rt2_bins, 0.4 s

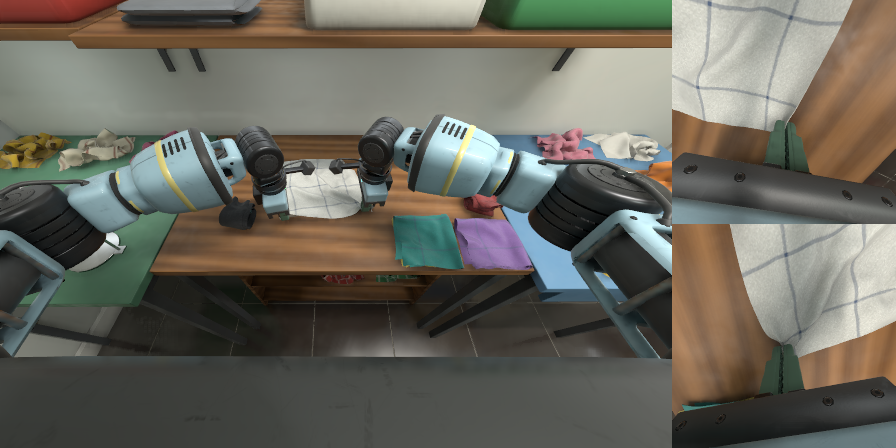R 590 -78 804, 9 3 -100, 99 11 9, 2. L 560 136 805, 9 -1 -100, -97 -22 -9, 2. Base. Head 0 54. Camera 198 0 1267, 58 0 -81, 0 -100 0

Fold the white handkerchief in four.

0 115 130 152 144 98 106 255 133 129 153 124 93 96 255 128 128 128 128 128
